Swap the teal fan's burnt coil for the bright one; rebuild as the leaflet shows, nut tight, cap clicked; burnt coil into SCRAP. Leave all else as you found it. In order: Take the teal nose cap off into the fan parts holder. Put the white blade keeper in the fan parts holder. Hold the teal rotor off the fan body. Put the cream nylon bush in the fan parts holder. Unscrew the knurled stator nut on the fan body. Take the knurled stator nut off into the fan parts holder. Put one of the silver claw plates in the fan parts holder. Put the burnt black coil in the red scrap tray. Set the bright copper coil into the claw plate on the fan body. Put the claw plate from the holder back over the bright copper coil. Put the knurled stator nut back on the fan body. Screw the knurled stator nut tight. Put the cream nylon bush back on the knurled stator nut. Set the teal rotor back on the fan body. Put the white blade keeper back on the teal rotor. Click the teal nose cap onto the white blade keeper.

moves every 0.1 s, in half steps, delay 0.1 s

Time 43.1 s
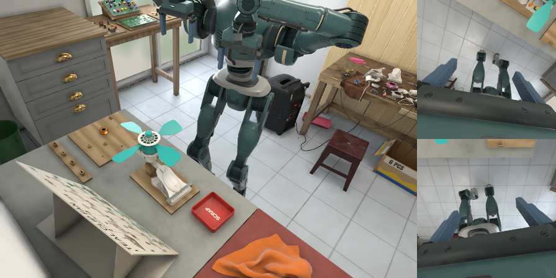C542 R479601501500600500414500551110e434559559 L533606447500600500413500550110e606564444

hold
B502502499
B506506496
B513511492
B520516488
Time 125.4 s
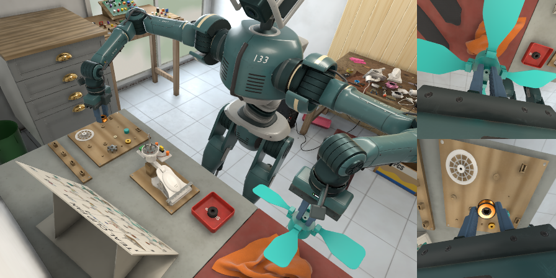C542 R406678475500600500532500595034e438601540 L567638335500600500426500567013e634595364

R554426449500472500500
R561432444500472500500
R564440441500472500500
R566446438501472498500
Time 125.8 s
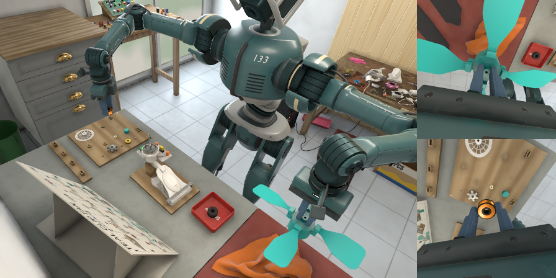C542 R417661465500600500511500599034e436596536 L567638335500600500426500567013e634595364

R569452435501472498500
R571458434500472500500e488470442
R573464433500472500500e490470436
R573468433498472499500e494470428
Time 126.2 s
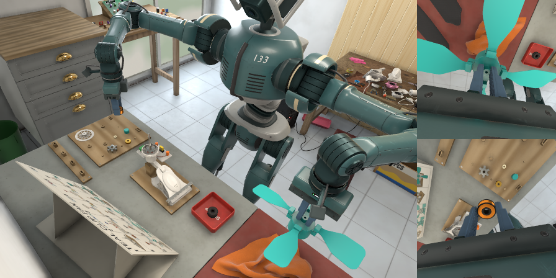C542 R432650450499600500489500599034e434591525 L567638335500600500426500567013e634595364

R574474431500472497500e496476422
R575480430500474500500e500480418
R576490428500474500500e504484413
R574498431498472499500e508488417
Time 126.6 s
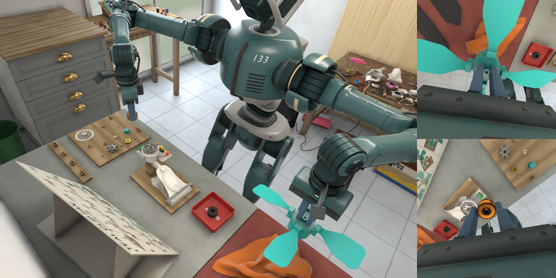C542 R450644433499600501467499594034e433584503 L567638335500600500426500567013e634595364

R557512449498472499500
R536522468498474499500
R517518483498484499500
R505506494500494500500
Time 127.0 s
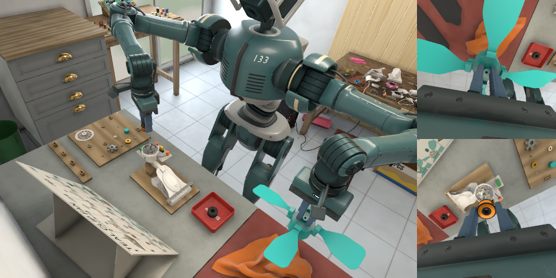C542 R461647423500600500449500586034e434585492 L567638335500600500426500567013e634595364

hold
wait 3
R499500502
hold
R499500502
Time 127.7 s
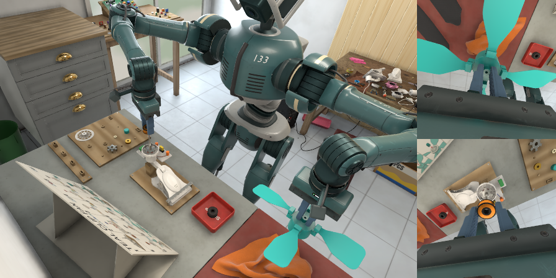C542 R461647423500600500448500585034e434585492 L567638335500600500426500567013e634595364

hold
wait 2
R500508500
R503518500
R503536500
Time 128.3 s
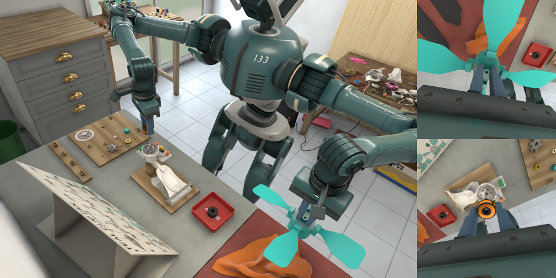C542 R461649423500600500448500585034e434586492 L567638335500600500426500567013e634595364

R500552500
R500560500
R500558500
R500552500
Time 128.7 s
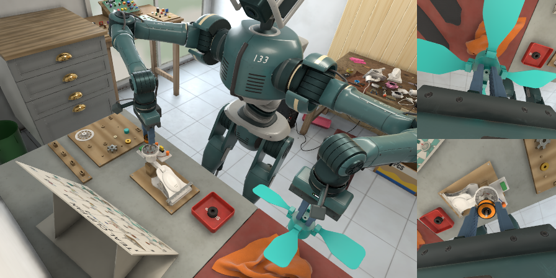C542 R461661423500600501448499585034e433591490 L567638335500600500426500567013e634595364

R500542500
R500524500
hold
R500500500
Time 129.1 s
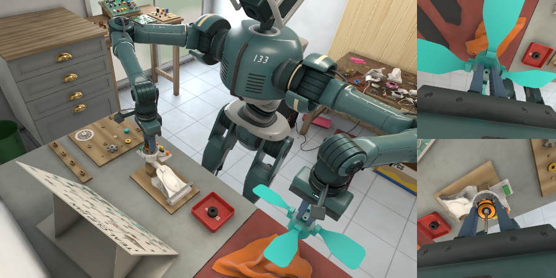C542 R461667423500600500448500585034e433594490 L567638335500600500426500567013e634595364

hold
R500500500500500500517
hold
hold
hold
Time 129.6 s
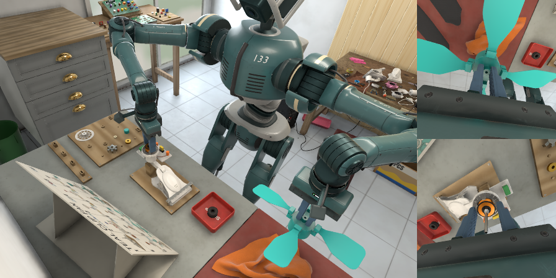C542 R461667423500600500448500585049e433594490 L567638335500600500426500567013e634595364

R500494500
R500466500e502478504
R500436500e502464510
R500418500e504458511
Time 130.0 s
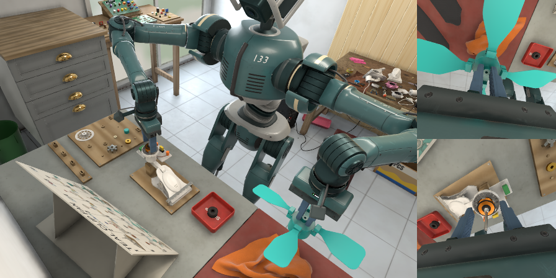C542 R461664423500600500448500585051e433593490 L567638335500600500426500567013e634595364

R497418503
R481440513500504500500
R461468525500510500500
R440496539500510500500
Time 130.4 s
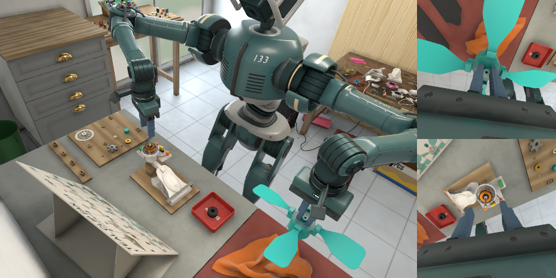C542 R460648424500600500449500586051e434585494 L567638335500600500426500567013e634595364

R423514548500510500500
R419528553500512500500
R420538551500512500500
R424548549500510500500e498522553
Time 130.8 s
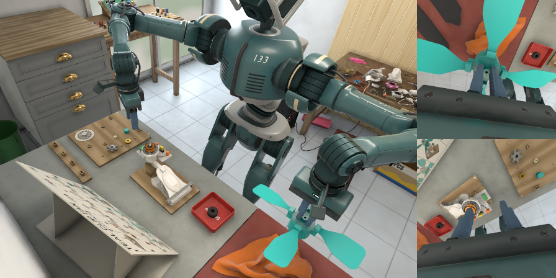C542 R445650434500600500456500590051e432588507 L567638335500600500426500567013e634595364

R427554546502510501500
R433562544502510501500
R439570540499512502500
R445578536499512502500
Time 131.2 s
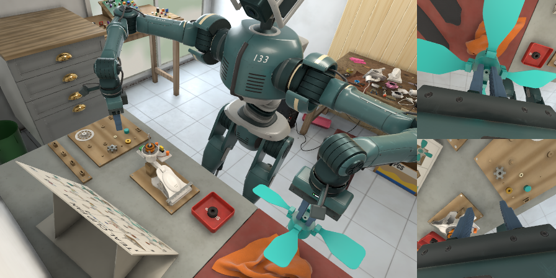C542 R427663445500600500464500593051e432596519 L567638335500600500426500567013e634595364

R453582529500510500500
R465588521500510500500
R475590515500512500500
R487576510499510502500e497520485
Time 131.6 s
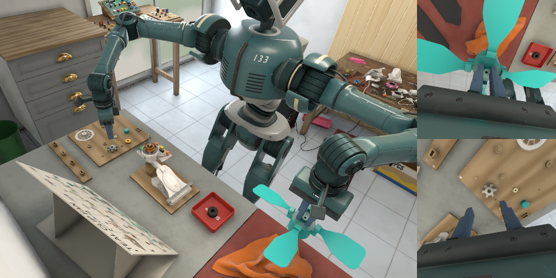C542 R418682451501600500472500596051e432603520 L567638335500600500426500567013e634595364

R493556505499510502500e499512489
R498528499
R500508500
hold
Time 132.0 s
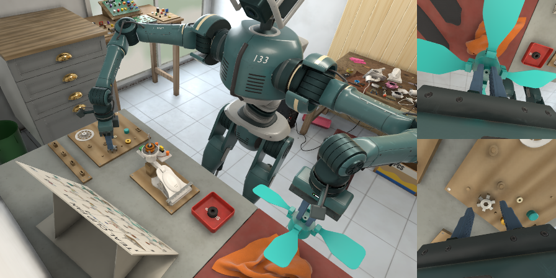C542 R417692452500600500478500597051e432605518 L567638335500600500426500567013e634595364

hold
hold
hold
R501514498
R503528497
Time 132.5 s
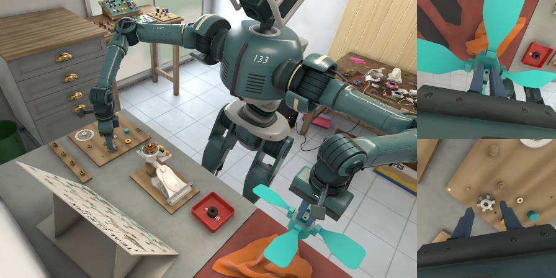C542 R417692452500600500478500597051e431605518 L567638335500600500426500567013e634595364

R501538498
R500538500
R500526500
hold
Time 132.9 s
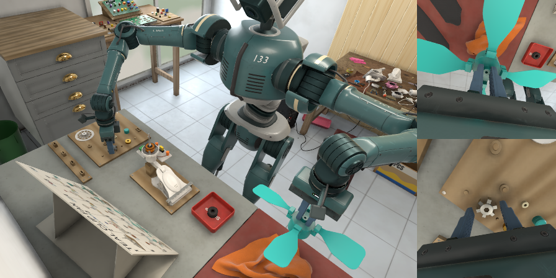C542 R417699452500600500478500597051e431608516 L567638335500600500426500567013e634595364

hold
hold
R500500500500498500460
R500500500500498500460
R500500500500500500460
